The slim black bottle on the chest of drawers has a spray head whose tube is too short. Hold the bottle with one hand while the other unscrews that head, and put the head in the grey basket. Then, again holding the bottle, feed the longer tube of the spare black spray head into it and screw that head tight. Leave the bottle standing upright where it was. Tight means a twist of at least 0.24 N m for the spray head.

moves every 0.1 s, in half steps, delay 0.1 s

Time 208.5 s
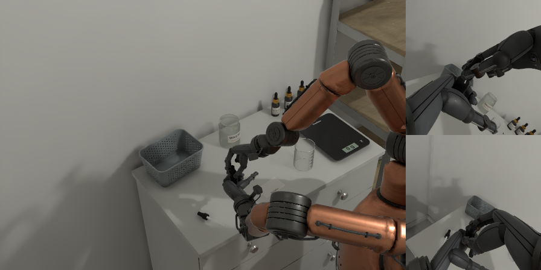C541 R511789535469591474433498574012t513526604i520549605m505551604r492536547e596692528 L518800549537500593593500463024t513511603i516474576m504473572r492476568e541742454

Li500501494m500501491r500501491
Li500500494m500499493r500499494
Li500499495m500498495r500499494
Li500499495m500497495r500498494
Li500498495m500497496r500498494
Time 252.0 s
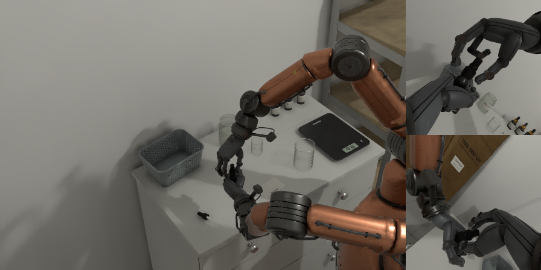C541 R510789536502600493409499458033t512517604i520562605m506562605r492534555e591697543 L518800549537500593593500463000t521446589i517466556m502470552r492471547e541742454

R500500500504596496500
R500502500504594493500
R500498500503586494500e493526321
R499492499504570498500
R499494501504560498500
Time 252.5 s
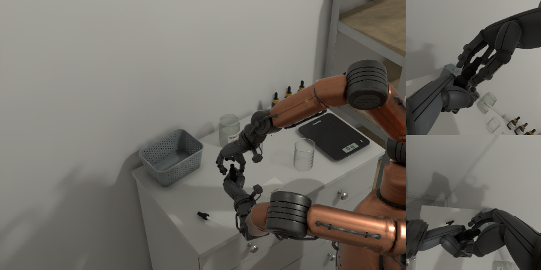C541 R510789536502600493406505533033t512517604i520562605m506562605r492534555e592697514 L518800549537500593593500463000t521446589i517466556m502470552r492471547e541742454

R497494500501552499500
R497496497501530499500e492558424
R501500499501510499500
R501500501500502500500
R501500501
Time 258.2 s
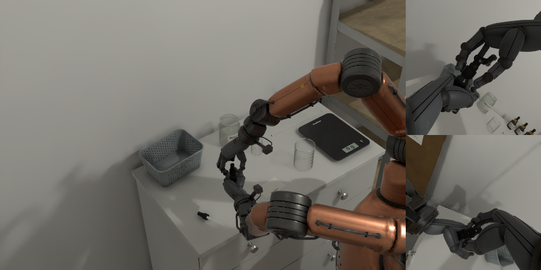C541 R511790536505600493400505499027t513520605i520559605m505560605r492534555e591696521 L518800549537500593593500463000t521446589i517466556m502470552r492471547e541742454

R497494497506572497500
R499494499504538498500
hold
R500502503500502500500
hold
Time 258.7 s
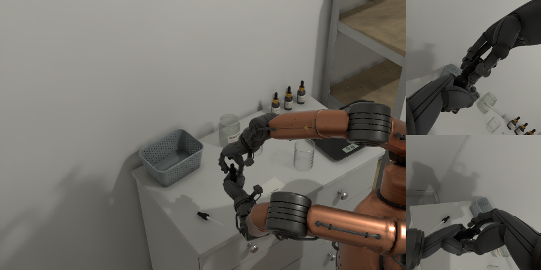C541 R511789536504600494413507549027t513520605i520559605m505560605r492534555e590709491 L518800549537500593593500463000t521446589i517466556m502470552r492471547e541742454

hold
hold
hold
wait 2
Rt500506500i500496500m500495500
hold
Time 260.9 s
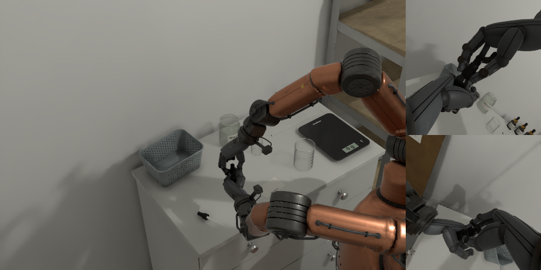C541 R511789537505600494402504480012t513528605i520554605m505551604r492534550e590696528 L518800549537500593593500463000t521446589i517466556m502470552r492471547e541743454

R500498500495394506500
R500498500495394506500r500501498
R501498499495394506500
R501498499495394506500
R503498500495394506500
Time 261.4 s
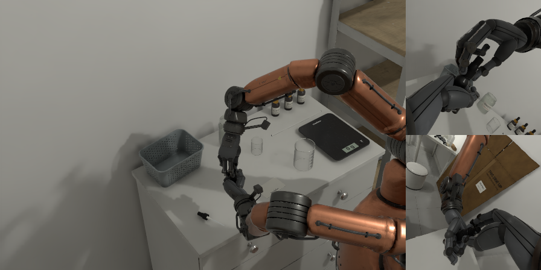C541 R511789537504600494465496407012t513528605i519554605m505551605r492535547e578708542 L518800549537500593593500463000t521446589i517466556m502470552r492471547e541742454

R503498500496396504500t501517494m500494498r500501500
R501496499496396504500
R501496499494400503500
R501496499496436502500
R503496500499476501500
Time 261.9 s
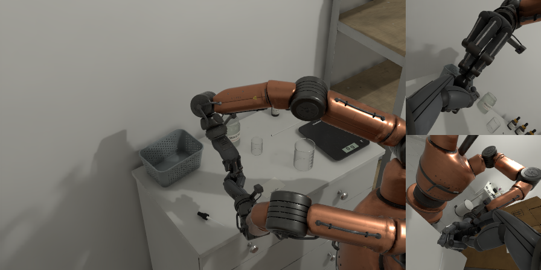C541 R511789537504600494564492423012t513528605i519554605m505551605r492536547e562733542 L518800549537500593593500463000t521446589i517466556m502470552r492471547e541742454

hold
hold
R501498499t501514496i499493498m500495498
Rt500505498i500497499m500498499
Rt500499500i500501500m500501500
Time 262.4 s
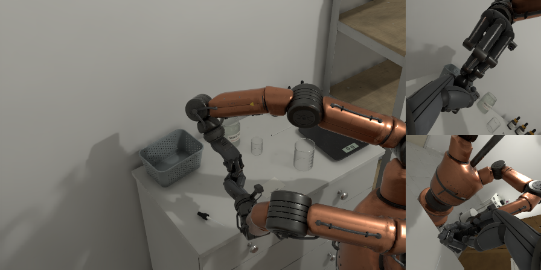C541 R511789537504600494568493427012t513528605i519554605m505552605r492536547e562733542 L518800550537500593593500463000t521446589i517466556m502470552r492471547e541742454

Rt500497500i500503500m500503500
Rt500496500i500505500m500505500
Rt500493500i500506500m500508500r500499503
Rt501494499i500503500m500505500r500498505
Rt501497500r500498506
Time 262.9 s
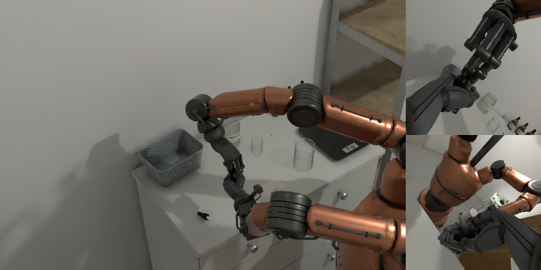C541 R511788537504600494568493427023t512522605i520558605m505557605r492536548e562733542 L518800549537500593593500463000t521446589i517466556m502470552r492471547e541742454

R500498500500506500500t500499500r500499505
R500500500503540497500m501500500
R500500500504582496500r500500502
R503498500504602496500
R503498500504604496500
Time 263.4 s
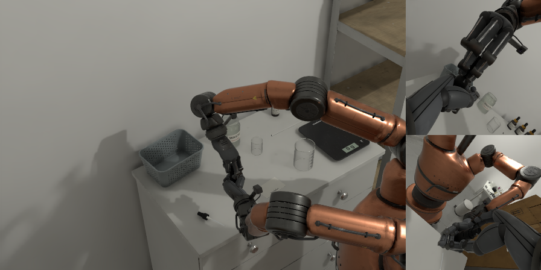C541 R511789537504600494532493405028t512519605i519559605m506559605r492534555e568720544 L518800549537500593593500463000t521446589i517466556m502470552r492471547e541742454

R501500499505606494500
R501500499505606494500
R501500499505604494500e562432484
R501500501505604494500
R501502501505604494500
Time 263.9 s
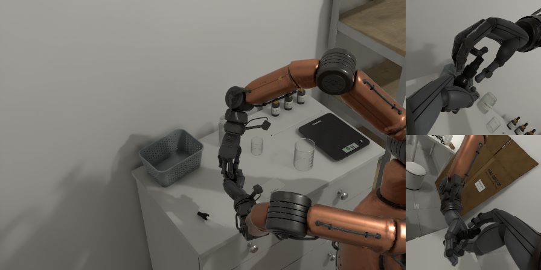C541 R511788536505600494437498423028t512519605i519559605m506559605r492534555e584701539 L518800549537500593593500463000t521446589i517466556m502470552r492471547e541742454

R500502500505604494500
R500502500505606494500
R500502500507604493500
R500502500507598493500
R499498499507592496500
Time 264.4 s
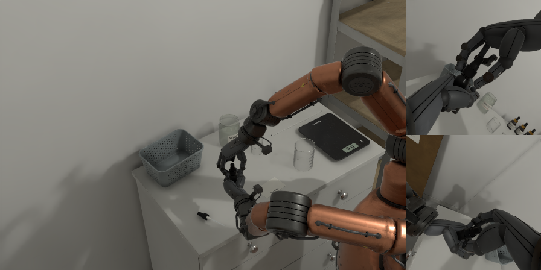C541 R511790536506600493401506511028t512519605i519559605m506559605r492534555e591698512 L518800550537500593593500463000t521446589i517466556m502470552r492471547e541742454

R497494497506568500500
R497494497504532501500
hold
hold
R500500500
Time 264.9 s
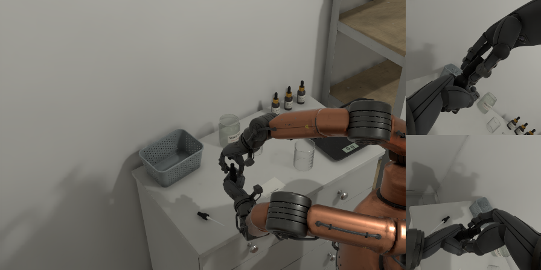C541 R511789536504600494413506549028t512519605i519559605m506559605r492534555e590708492 L518800550537500593593500463000t521446589i517466556m502470552r492471547e541742454

Rt500506500i500496500m500495500
hold
Rt500506500i500496500m500495500
Rt500505500i500495500m500495500
Rt500505500m500495500
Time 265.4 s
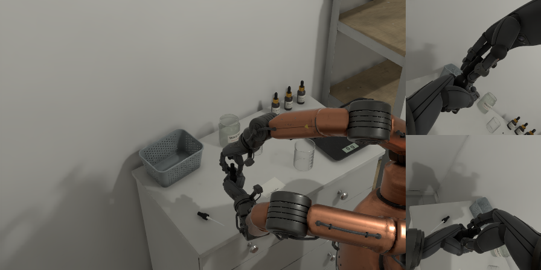C541 R511789536504600494413506549018t513524605i519555605m506554605r492534555e590708492 L518800549537500593593500463000t521446589i517466556m502470552r492471547e541742454

Rt500500499i500495500m499500500
Rt500505498i500499499m499498499
Rt501511497i500496499m500495498r500500499
Rt502517495i499494498m500492497r500500497
Rt501513497i499495499m500494498
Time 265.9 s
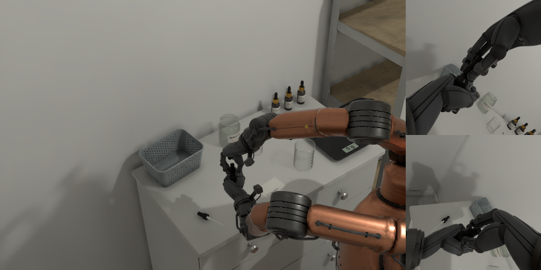C541 R511789536504600494413506549013t513527604i520553605m505552605r492534554e590708492 L518800549537500593593500463000t521446589i517466556m502470552r492471547e541742454

R500500500497480500500t501512496i499494498
R501504501496444502500r500500498
R503504503497416503500t500512496r500500498e507426677
R501500501496402504500t500514496m500494498r500500498
R500496500495394506500t500515495i499493498m500493497r500500498
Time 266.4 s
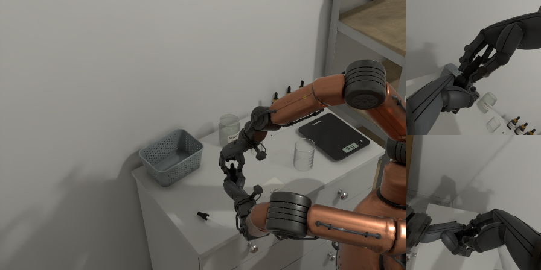C541 R511789537505600494400505495013t513527604i520553605m505552605r492534551e591695524 L518800550537500593593500463000t521446589i517466556m502470552r492471547e541743454

R500496497495392509500t501516495i498492498r500500498
R500496497495392509500t501516494i498492497r500501498
R500498500495392506500
R501498501495392506500r500501499
R503498500495392506500
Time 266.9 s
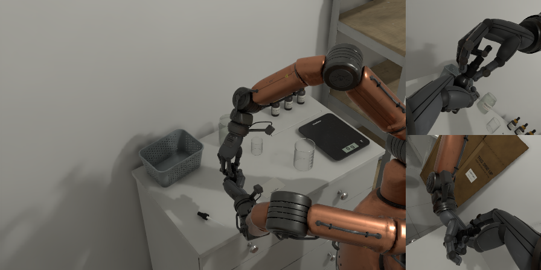C541 R511788537504600494453497412012t513527604i520553605m505552605r492535548e580705542 L518799549537500593593500463000t521446589i517466556m502470552r492471547e541742454

R503496500495392506500
R501496499494392503500r500501499
R501496499494394503500
R501496499495394506500
R501494499496404504500
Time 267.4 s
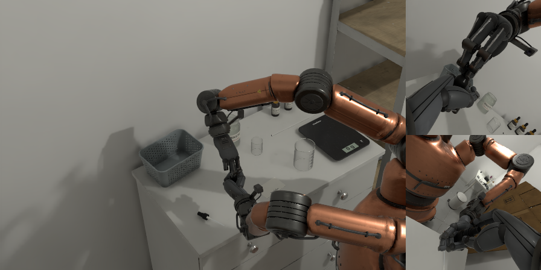C541 R511788537504600494551493414012t513527604i520553605m505552605r492536547e564728544 L518800550537500593593500463000t521446589i517466556m502470552r492471547e541742454

R503494500497444503500
R503494500499482501500
hold
hold
hold
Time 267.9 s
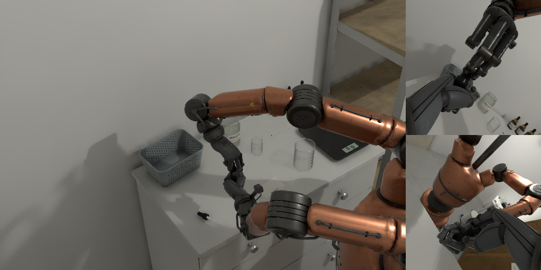C541 R511788537504600494571493430012t512527604i519552605m505552605r492536547e561734542 L518800550537500593593500463000t521446589i517466556m502470552r492471547e541742454

R500494500
R500488500
R501486501
R501488501
hold
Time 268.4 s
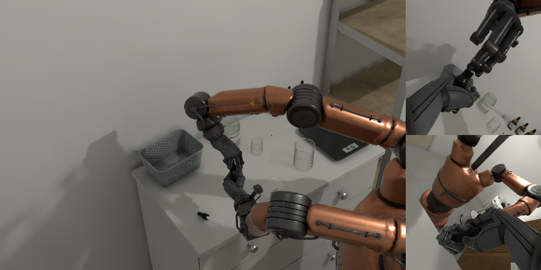C541 R511785537504600494571493430012t512527604i520552605m505552605r492536547e562734542 L518800549537500593593500463000t521446589i517466556m502470552r492471547e541742454

hold
R500498500500502500500
R500488500501514499500
R500478500501530499500
R500474500501536499500
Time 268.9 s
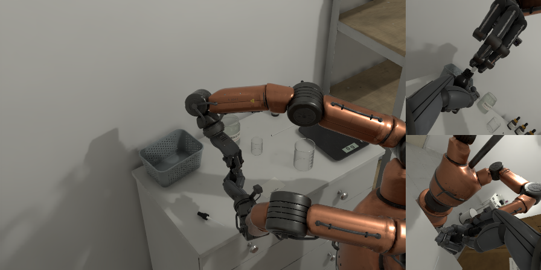C541 R511783537504600494562493422012t512527604i520552605m505552605r492536547e563730543 L518800549537500593593500463000t521446589i517466556m502470552r492471547e541742454

R500474503501536499500
R500476503501536499500
R499476501503538500500
R500476500503538500500
R501476501504536501500
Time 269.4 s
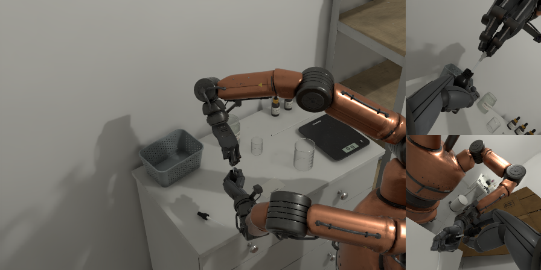C541 R511776537503600494531494405012t512527604i520552605m505552605r492536547e569719544 L518800549537500593593500463000t521446589i517466556m502470552r492471547e541742454

R501478501504536501500
R500478500504536501500
R499478504506536503500
R497480506506534505500
R493484513507534507500e530468503
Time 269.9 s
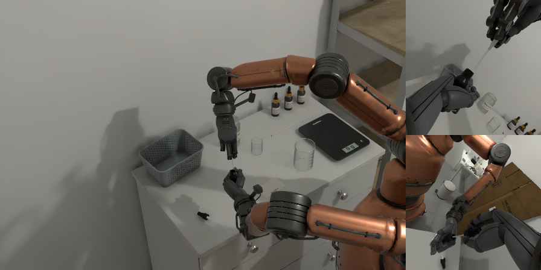C541 R510770538500600499498499400012t512527604i520552605m505552605r492536547e577708543 L518800549537500593593500463000t521446589i517466556m502470552r492471547e541742454

R488488519509534508500
R478496532510532512500
R470502543513528518500
R462510552515526519500
R458512556516524521500
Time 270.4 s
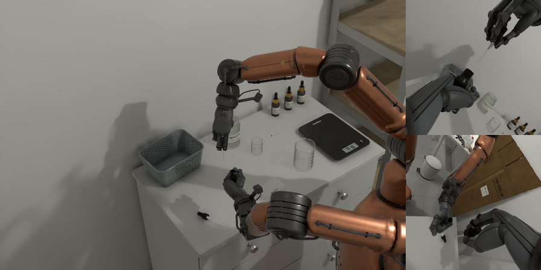C541 R503770549488599511468506405012t512527604i520552605m505552605r492536547e582704544 L518800549537500593593500463000t521446589i517466556m502470552r492471547e541742454

R458514556518524522500
R459516558518524522500
R457520561516524524500
R454528564516524524500
R450538565516522521500
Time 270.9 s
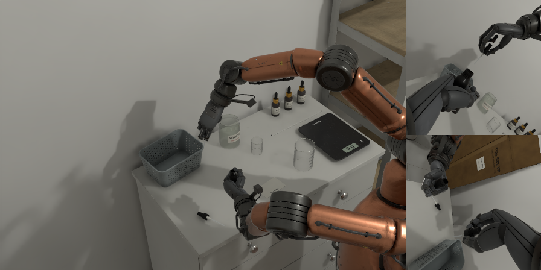C541 R489776566473591530445511417012t512527604i520552605m505552605r492536547e580706546 L518800549537500593593500463000t521446589i517466556m502470552r492471547e541742454

R450548568515520517500
R450558565512518517500
R451562564510516515500
R452564565510514512500
R451564564510512512500
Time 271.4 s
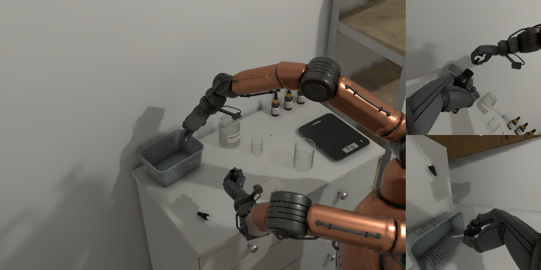C541 R475791585467583545430511429012t512527604i520552605m505552605r492536547e570722552 L518800549537500593593500463000t521446589i517466556m502470552r492471547e541742454

R452564562509512514500t502515495m500492496
R455564557509512514500
R466564542507510510500
R480566525506506505500
R492560512
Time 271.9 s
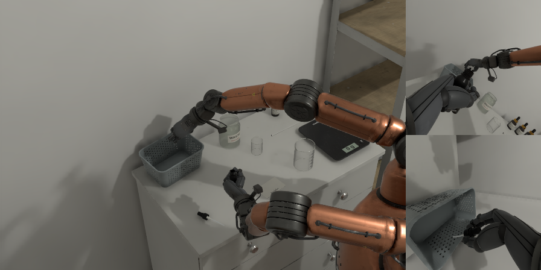C541 R465810599465576554423509437012t513527604i520552605m505551605r492536547e563744558 L518800549537500593593500463000t521446589i517466556m502470552r492471547e541742454

R497550503
R500526500
R501506499
hold
hold
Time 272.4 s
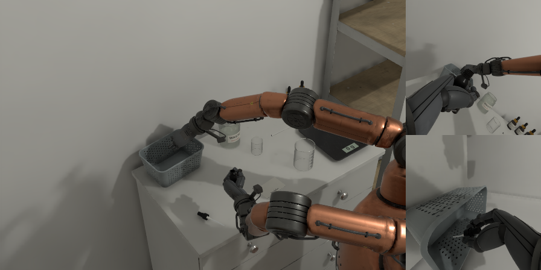C541 R465816599464576554423509437012t513527604i520552605m505551605r492536547e562749559 L518800549537500593593500463000t521446589i517466556m502470552r492471547e541742454

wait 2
R500516500
R499532499
R500536497
R500530497
R500522500
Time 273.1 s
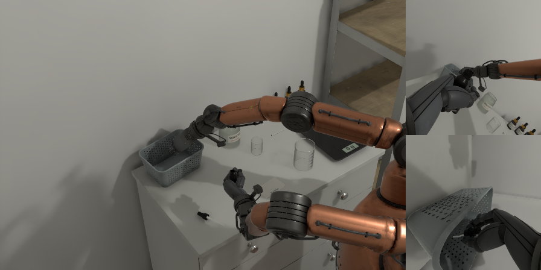C541 R465823599464576554423509437012t513527604i520552605m505551605r492536547e562754560 L518800549537500593593500463000t521446589i517466556m502470552r492471547e541742454

R500518500
hold
R500502500
hold
hold
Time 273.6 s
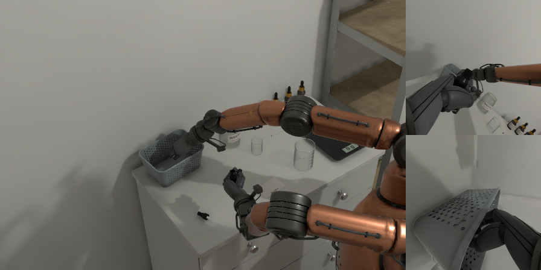C541 R464826599464576554423509437012t513527604i520552605m505551605r492536547e561757560 L518800549537500593593500463000t521446589i517466556m502470552r492471547e541742454

Rt501508498i499496499m500496499
Rt499500500i500499500m500499500
Rt500498500i500502500m500502500
Rt500496500i500504500m500504500
Rt500492500i500509500m500509500r500499502
Rt500492500i500510500m500509500r500499504
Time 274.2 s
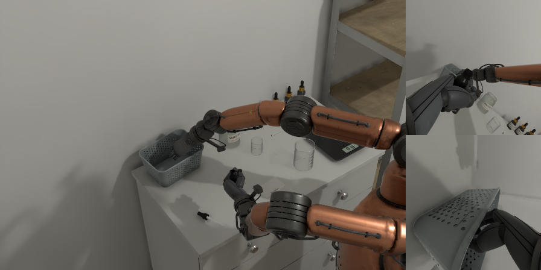C541 R464826599464576554423509437019t512523605i520555605m506555605r492536547e561757560 L518800549537500593593500463000t521446589i517466556m502470552r492471547e541742454

Rt500495500i500505500m500506500r500498505
Ri500501500m500502500r500499505
Rr500499504
Rr500500503
hold
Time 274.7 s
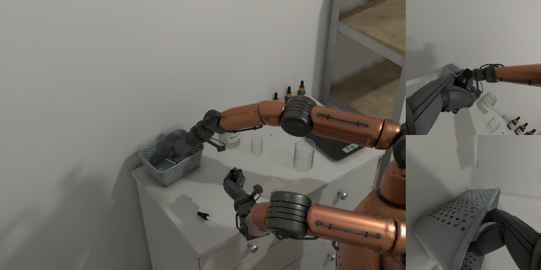C541 R464826599464576554423509437032t512517605i520562605m506562605r492534554e561757560 L518800549537500593593500463000t521446589i517466556m502470552r492471547e541742454

hold
hold
hold
R503478500 L508498483
R503454500e504460501 L515498464
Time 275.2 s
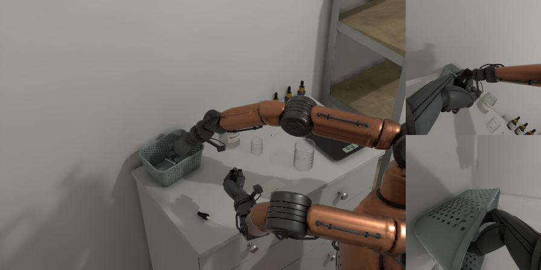C541 R464826599464576554423509437032t512517605i520562605m506562605r492534555e562755560 L518800549537500593593500463000t521446589i517466556m502470552r492471547e541742453

R501430499e507448498 L517498456
R503422494499500499500 L517500458
R509428476493498493500 L516500460
R520444453484494488500 L517500458
R525468436480490484500 L517500458
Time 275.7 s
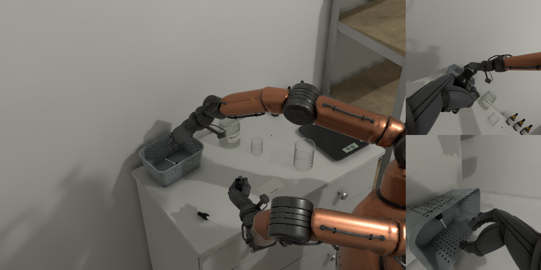C541 R465809596465578552423509436032t512517605i520562605m506562605r492534555e563743558 L522800539537500593593500463000t521446589i517466556m502470552r492471547e541739447

R530492427478488479500 L517500458
R530506424477488478500 L516500460
R530508421475488480500 L516498460
R530512418475486480500 L517500458
R532522417477488478500 L516498460
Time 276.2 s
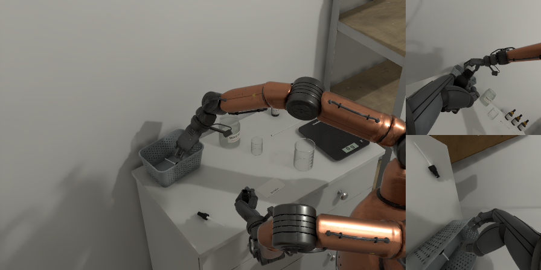C541 R473807576476592531433507426032t512517605i520562605m506562605r492534555e564734552 L527800527537500593593500463000t521446589i517466556m502470552r492471547e542737439

R532532417480490481500 L513500466
R529538420483490484500 L510500471
R529540423483490486500 L508498483
R528542427484492488500
R525540436487492488500e495510490 L501500501
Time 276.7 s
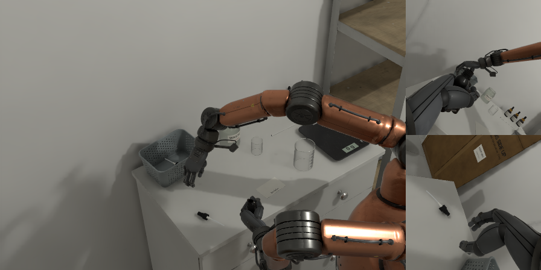C541 R482816552490599511442503419032t512517605i520562605m506562605r492534555e562735546 L530800519537500593593500463000t521446589i517466556m502470552r492471547e544735433

R521534443488494489500
R518528454490496490500
R516522463493496493500
R509512479
R501502493499498499500
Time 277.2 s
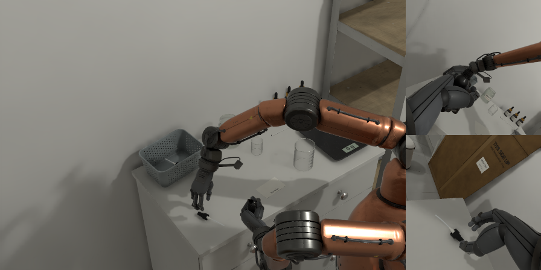C541 R488825537499600501447500415032t512517605i520562605m506562605r492534555e560737543 L530800519537500593593500463000t521446589i517466556m502470552r492471547e544735433

hold
hold
R500516500500502500500
R500532500
R499536501499502501500
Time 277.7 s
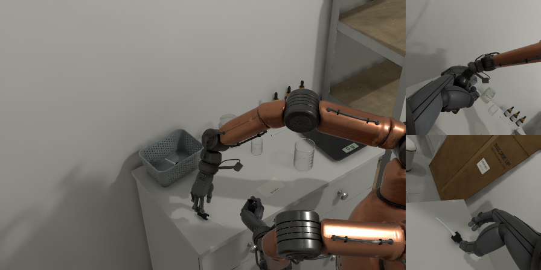C541 R488827536500600500447500415032t512517605i520562605m506562605r492534555e560739543 L530800519537500593593500463000t521446589i517466556m502470552r492471547e544735433

R496530502499504501500
R499526501
R500518500
R500510500
hold
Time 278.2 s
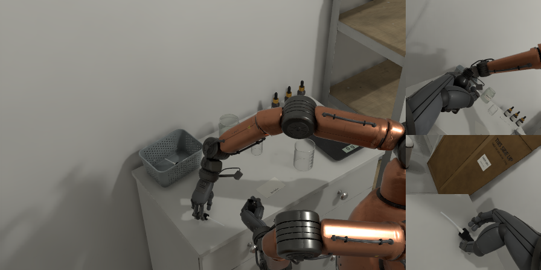C541 R488835537500600499445499416032t512517605i520562605m506562605r492534555e558745544 L530800519537500593593500463000t521446589i517466556m502470552r492471547e544735433

hold
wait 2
R501500499
R501504499
R500506500
R500508500
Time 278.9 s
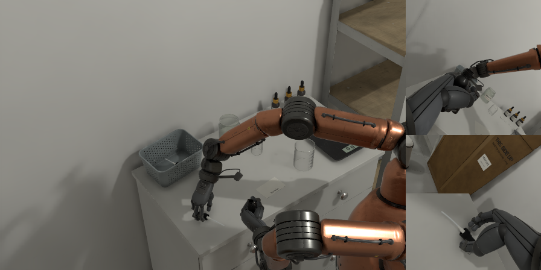C541 R488836537500600499445499416032t512517605i520562605m506562605r492534555e558746544 L530800519537500593593500463000t521446589i517466556m502470552r492471547e544735433

R500508500
R500508500
R501508501
R501508501
R500508500
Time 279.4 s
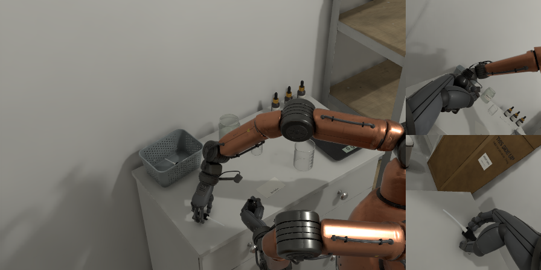C541 R488838537500600499445499416032t512517605i520562605m506562605r492534555e558748544 L530800519537500593593500463000t521446589i517466556m502470552r492471547e544735433

R500500500
hold
hold
hold
hold
hold
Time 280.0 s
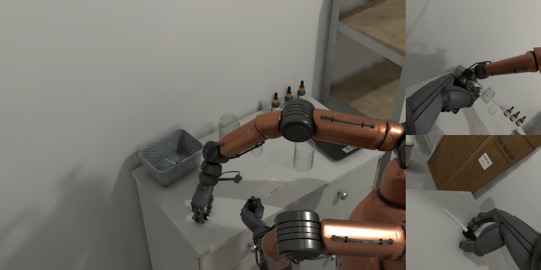C541 R487839537500600499445499416032t512517605i520562605m506561605r492534555e558748544 L530800519537500593593500463000t521446589i517466556m502470552r492471547e544735433

R503498500
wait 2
R500498500
hold
R500498500
Rt500505500i500496500m500495500
R497498497
Rt500505500i500496500m500495500
